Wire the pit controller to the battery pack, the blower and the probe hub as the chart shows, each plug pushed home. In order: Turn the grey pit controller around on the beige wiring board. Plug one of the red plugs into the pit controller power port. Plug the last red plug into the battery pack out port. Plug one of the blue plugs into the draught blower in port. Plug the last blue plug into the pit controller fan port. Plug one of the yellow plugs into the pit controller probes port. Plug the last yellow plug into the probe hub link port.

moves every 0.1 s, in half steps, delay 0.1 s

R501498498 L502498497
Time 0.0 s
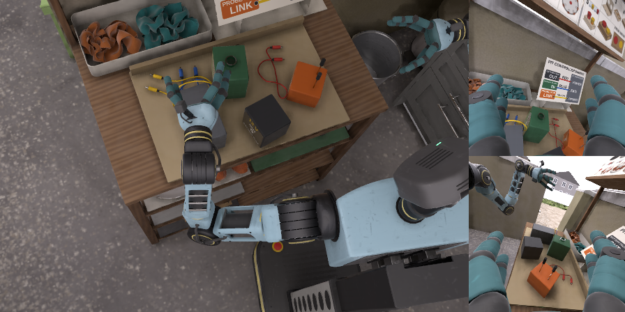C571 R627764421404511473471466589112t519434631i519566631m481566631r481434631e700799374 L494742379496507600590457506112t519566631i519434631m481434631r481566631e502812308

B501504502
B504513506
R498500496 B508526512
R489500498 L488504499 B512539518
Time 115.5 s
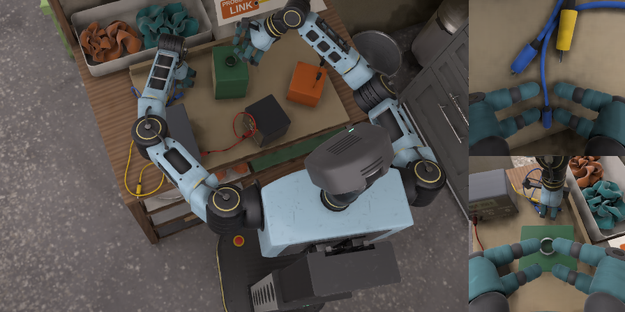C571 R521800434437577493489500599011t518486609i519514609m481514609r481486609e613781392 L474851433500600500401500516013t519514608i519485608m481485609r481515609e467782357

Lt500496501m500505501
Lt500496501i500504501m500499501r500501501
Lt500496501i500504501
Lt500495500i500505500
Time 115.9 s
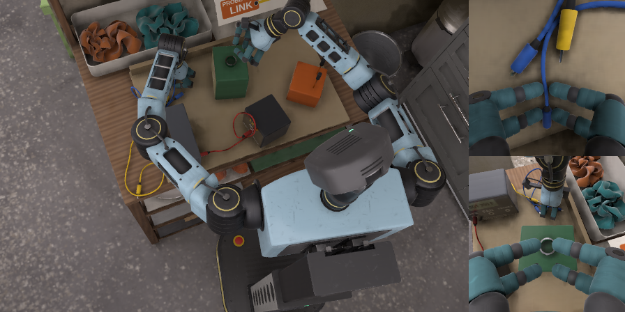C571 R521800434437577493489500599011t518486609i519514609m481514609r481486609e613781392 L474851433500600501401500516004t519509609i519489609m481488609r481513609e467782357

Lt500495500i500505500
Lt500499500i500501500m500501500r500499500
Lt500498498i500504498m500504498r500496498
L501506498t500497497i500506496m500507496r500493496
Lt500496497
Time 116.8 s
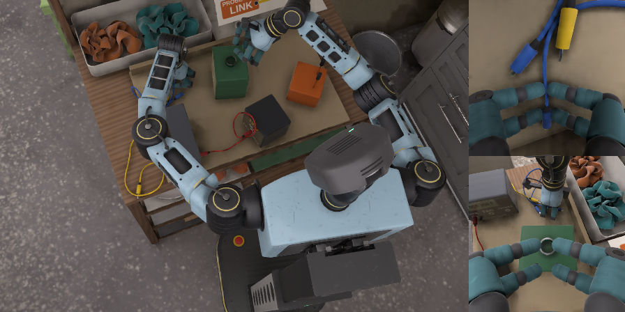C571 R521800434437577493489500599011t518486609i519514609m481514609r481486609e613781392 L474851433500600500401500516001t519507608i519491608m481488608r481512608e467782357

L501472498
L502458497
L503450495
L502448497
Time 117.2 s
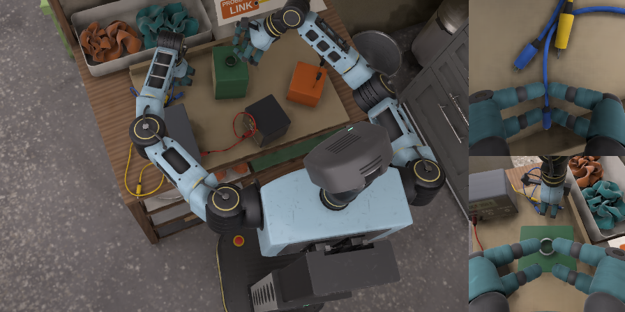C571 R521800434437577493489500599011t518486609i519514609m481514609r481486609e613781392 L474845433500600500401500516001t519508609i519491609m481488608r481512608e465780357

L502462497
hold
hold
hold
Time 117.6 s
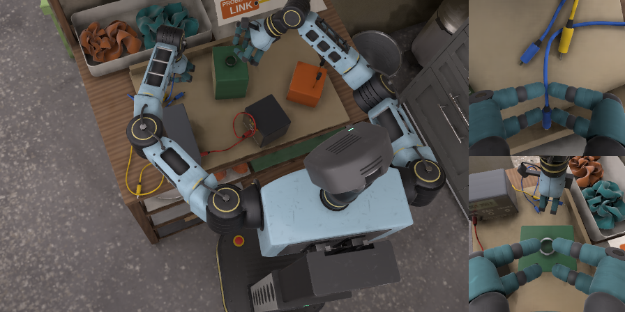C571 R521800434437577493489500599011t518486609i519514609m481514609r481486609e613781392 L474841433500600500401500516001t519508609i519491609m481488608r481512608e464779356

hold
R502530497 L512500501500518500500
R502558497 L521500502501538498500t500494496i500509494m500508495r500492495
R502570497e506530495 L532502503501560498500t500492494i500512491m500511492r500489492
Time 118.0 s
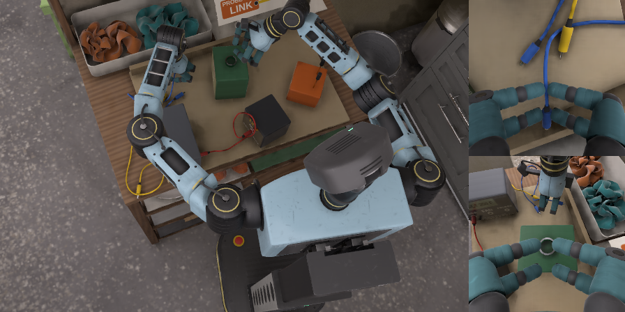C571 R521802434437577493489500599011t518486609i519514609m481514609r481486609e613782392 L475841433500600500402500521001t519508609i519491609m481488608r481512608e465779356

R504560498 L538502504501572498500m500512492
R505546496 L541504504503580499500i500512491r500489492
R505536496 L543502505503582499500
R502522497 L542502502503584499500
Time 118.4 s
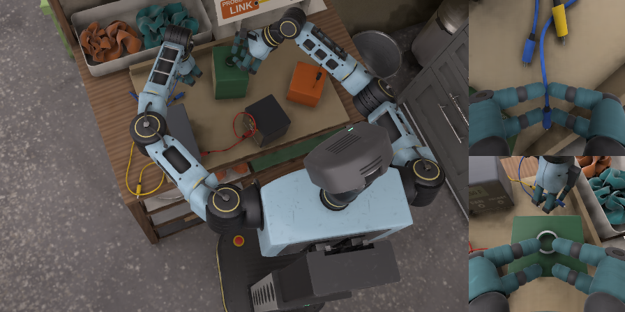C571 R521813434437577493489500599011t518486609i519514609m481514609r481486609e615787391 L481842434502600501420501559000t519507609i519491609m481489608r481511608e466779358

R502510497 L539502500501584498500
R502504497500498500500m500500501r500500501 L534504489501582498500
Rm500500501 L528504480503580499500
L520504475503570499500
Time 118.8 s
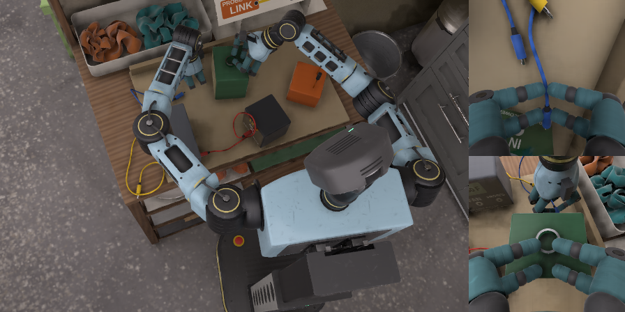C571 R521814433437577493489500599011t518486609i519514609m481514608r481486608e615788391 L487842434503600501458501591000t519507609i519491609m481489608r481511608e468779359

L514502476503556499500
Rm500500502 L509500484501534498500
Rr500499502 L506500492
hold
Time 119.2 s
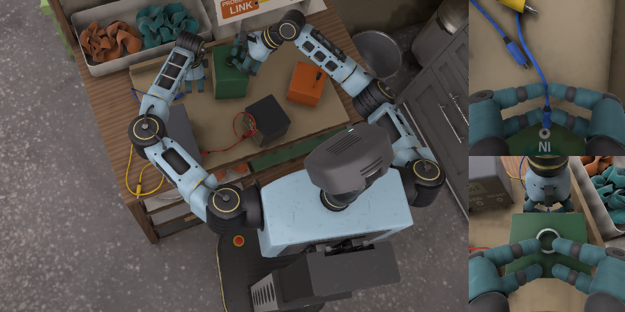C571 R521814433437577493488500599011t518486609i519514609m481514608r481486608e615788391 L489843430503600501488499599000t519507609i519491609m481489608r481511608e465780357

hold
hold
R501508498 L508500498499500502500
R501512498m500501502 L513500499
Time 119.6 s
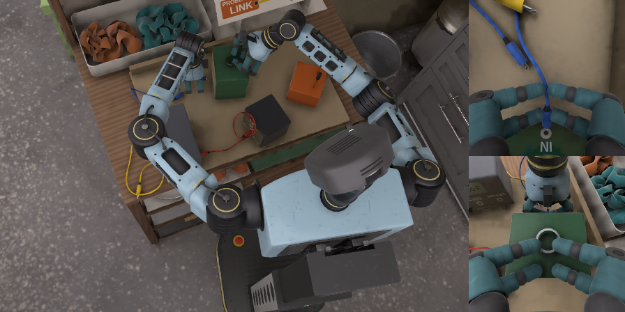C571 R521814433437577493488500599011t518486609i519514609m481514609r481486609e615788391 L489843430504600501488499599000t519507609i519491609m481489608r481511608e465780357

R501516498 L517500500499500502500
R501520498 L516500499499498502500
R501524498 L514500500
R503526499r500498503 L513500502
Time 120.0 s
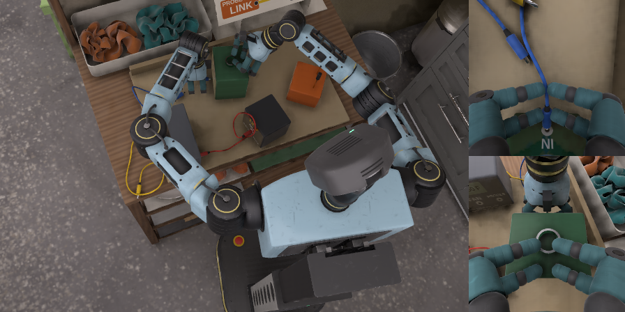C571 R521814433437577493488499599011t518486609i519514609m481514608r481487608e614788391 L492843430503600501488500599000t519507609i519491609m481489608r481511608e466780357

R503526499 L515500503
L515500503
Rm500500504 L512500503
Rr500497505
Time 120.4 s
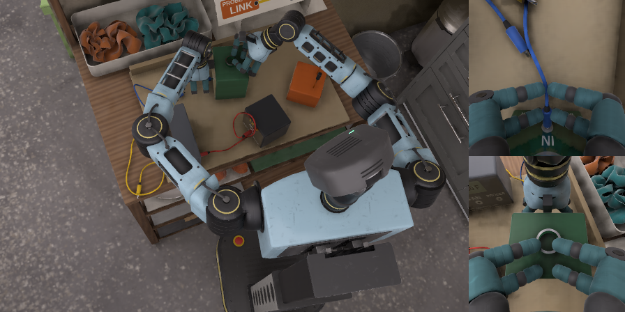C571 R521814433437578493488499599011t518486609i519514609m481514607r481487607e614788391 L494843430503600500487500599000t519507609i519491609m481489608r481511608e467780358

Rm500500505
hold
Rr500497506
Rm500501506 Lt500491493i500514489m500513490r500487490
Lt500489491i500517486m500515487r500484487
Rr500496506 Lt500488490i500517485m500516486r500484486
Rr500496506 L509500501
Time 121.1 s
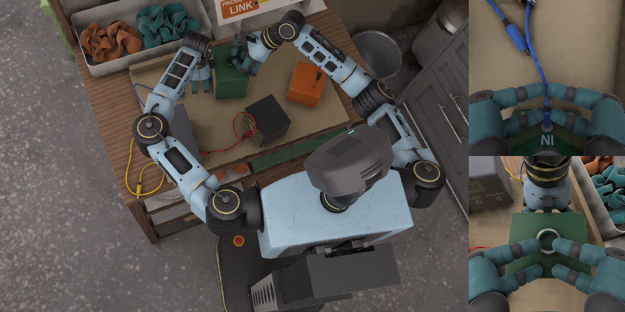C571 R521814433438578493488499599011t518486609i519514609m481514608r481487608e614788391 L494843430503600500487500599000t519507609i519491608m481490608r481511608e467780359

Rr500496506 L511500502i500517485r500484486
L513500502
L518498502
Rm500501506 L522498503
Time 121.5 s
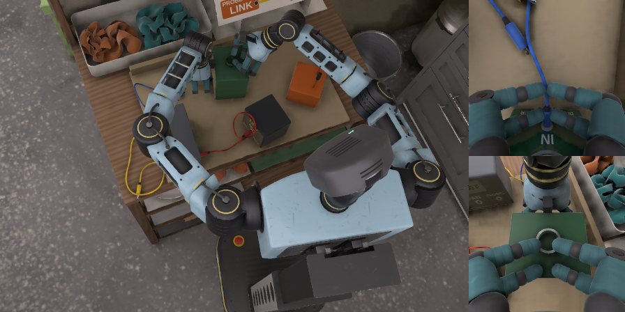C571 R521814433438578493488499599011t518486609i519514609m481514609r481487608e614788391 L494843430503600500487500599000t519507609i519492608m481490608r481511608e468780359

Rr500495507 L524498504500502500500
Rm500502506
hold
L520500502
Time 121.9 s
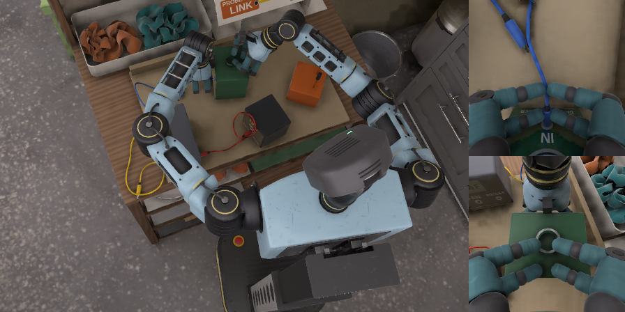C571 R521814433438578493488499599011t518486609i519514609m481513609r481486609e614788391 L495843430503600500487500599000t519507609i519492608m481490608r481511608e468780359

hold
hold
L507498500499502504500
Rr500495507 L498498499498504506500t500493493i500512489m500512490r500488490
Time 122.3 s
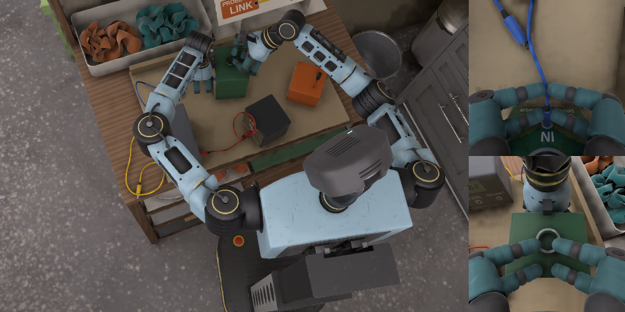C571 R521814433438578493488499599011t518486609i519514609m481513609r481487609e614788391 L496843430503600500487500599000t519507609i519492608m481490608r481511608e468780359

Rm500503506 L498498499t500502498i500501497m500502497r500497497
Rr500494507 L498500499499502504500t500510500i500492500m500494500r500505500
Rm500503505 L496504499t500511501i500490501m500492501r500507501
Rr500494506 L492510502t500510502i500489502m500492501r500507501
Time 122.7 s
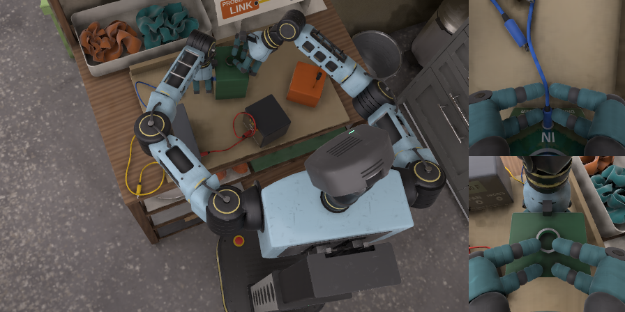C571 R521814433437578493488499599011t518486609i519514609m481513610r481487609e614787391 L495843430500600500489500599012t519515608i519487608m481486608r481515608e468780359

Lt500504501i500494501m500495501
Li500498500r500501500
Rr500493506 Lt500499500m500500501
Li500501500r500499500
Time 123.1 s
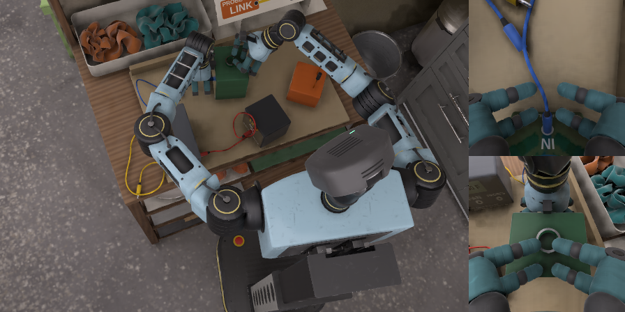C571 R521814433437578493488499599011t518486609i519514609m481513610r481487609e614787391 L494844430500600500489500599021t519518609i519481609m481482609r481519609e468781359

Rm500504504 Lm500501500
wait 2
Rr500492506 L499502504
L499504504
L499504504
hold
Rr500491506
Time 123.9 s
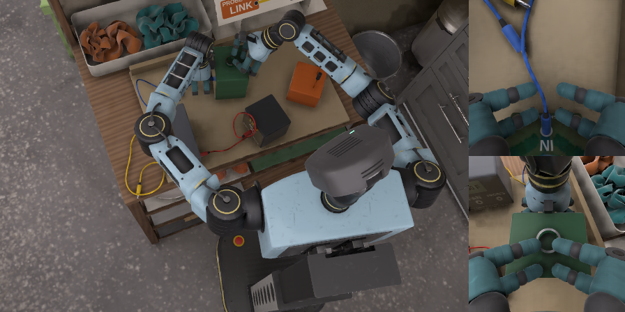C571 R521814433438578493488499599011t518486609i519514609m481514609r481487609e614788391 L494845431500600500489500599020t519518609i519482609m481482609r481518609e468781359

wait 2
Rr500491507 L503500499t500495500i500505500m500505500r500495500
hold
L504500501t500495500i500505500m500505500r500495500
Rm500505505 Lt500495500i500505500m500505500r500495500
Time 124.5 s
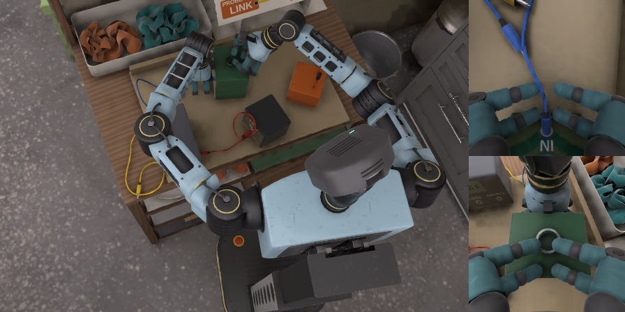C571 R521814433438578493488499599011t518486609i519514609m481513608r481486608e614788391 L494845431500600500489500599012t519514609i519485609m481486609r481515609e468781359

Rm500505506 L502500501t500495500i500505500m500505500r500495500
Lt500495500i500505500m500501500r500495500
Lt500495500i500505500m500499500r500501500
Rr500490508 Lt500495500i500505500m500499499r500501499
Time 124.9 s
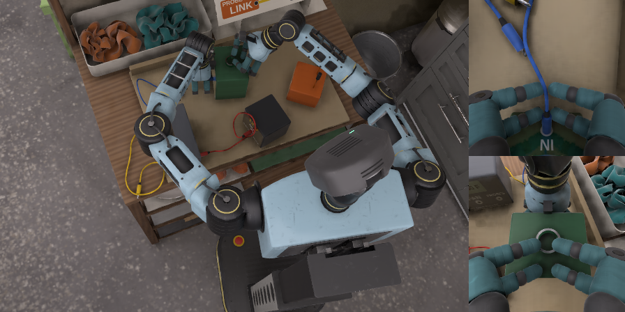C571 R521814433438578493488499599011t518486609i519514609m481513609r481486608e614788391 L494845431500600500489500599002t519508609i519490609m481488610r481512610e468781359

L502500501t500495500i500505500
L501498503t500495499i500504499
Rm500506506 L505498503t500495496i500508494m500508495r500491495
L508498503t500491491i500515487m500515489r500484489
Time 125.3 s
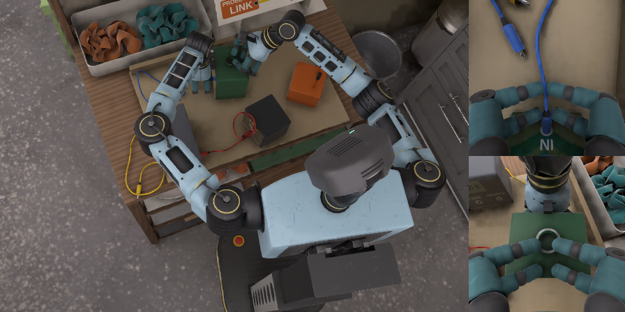C571 R521814433438578493488499599011t518486609i519514609m481513609r481486608e614788391 L494844431500600500489500599000t519506611i519491611m481487609r481513609e468781359

L511500502t500487487i500520480m500520483r500480483
Rr500490509 L515500503r500482484
Rm500506507 L519498504i500519483m500518484
L522498503t500490492i500517485m500517485r500483485
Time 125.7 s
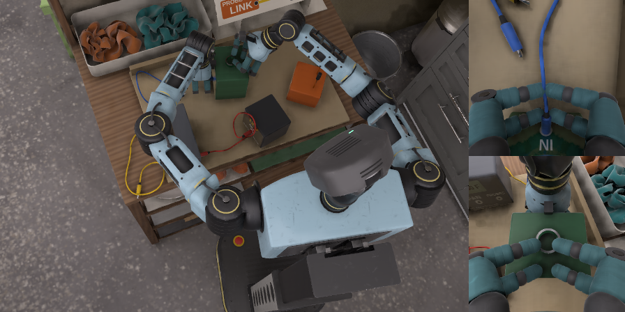C571 R521814433438578493488499599011t518486609i519514609m481513609r481487608e614788391 L494845431500600500488500599000t519504607i519494608m481490608r481510608e469781360

Rr500489509 L522498503
Rm500507507
hold
hold
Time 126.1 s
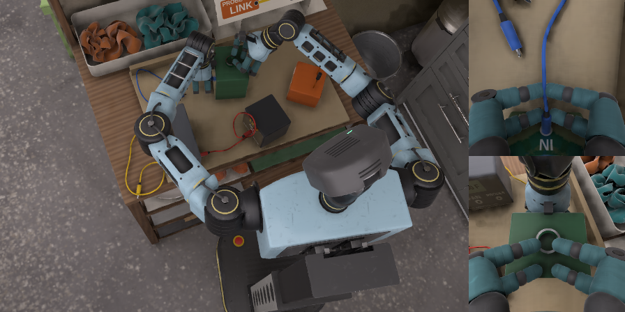C571 R521814433438578493488499599011t518486609i519514609m481513609r481486608e614788391 L495845431500600500488500599000t519504607i519494608m481490608r481510608e469781360

L519496504
hold
Rr500489510
Rr500488510
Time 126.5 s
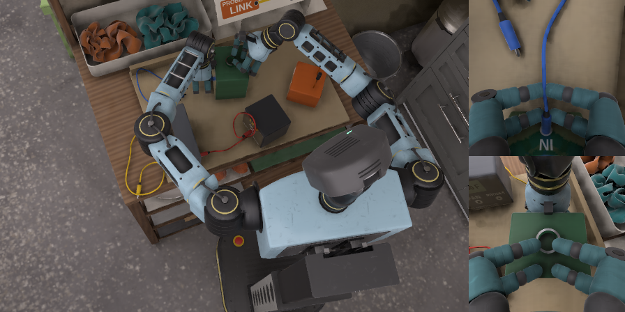C571 R521814433438578493488499599011t518486609i519514609m481513609r481486608e615788391 L495845431501600500488500599000t519504607i519494608m481490608r481510608e469781360

Rm500508508
hold
hold
L511498502t500491492i500516486m500516486r500484486
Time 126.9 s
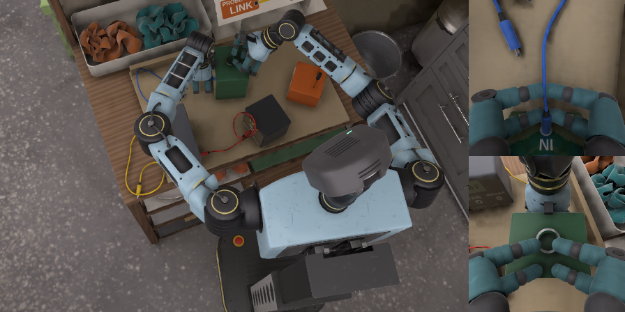C571 R521814433438578493488499599011t518486609i519514609m481513609r481487609e615788391 L495845431501600500488500599000t519504607i519494608m481490608r481510608e469781360

L499500502t500498496i500508492m500509492r500491492
L499500502t500509501i500495499m500498499r500502499
Rr500487510 Lt500514502i500488501m500492501r500508501
Rm500508507 Li500486502m500492501r500509501
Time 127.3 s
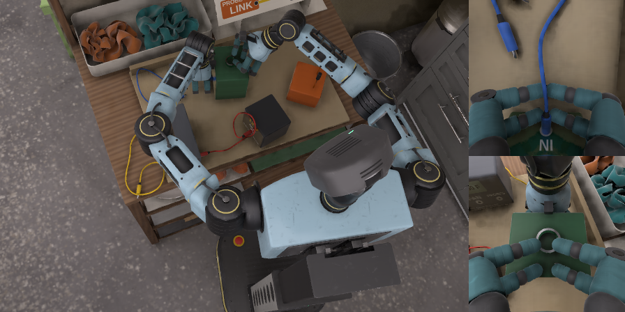C571 R521814433437578493488499599011t518486609i519514609m481514609r481487609e614788391 L495845431501600500489500599000t519508607i519493607m481488609r481511608e469781360

Rr500487509 Li500488502m500493501r500509501
L502498501i500494500m500497500r500504500
Rr500486509 L502496501i500499500r500501500
Rm500509506 L503496502i500502500m500501500r500499500
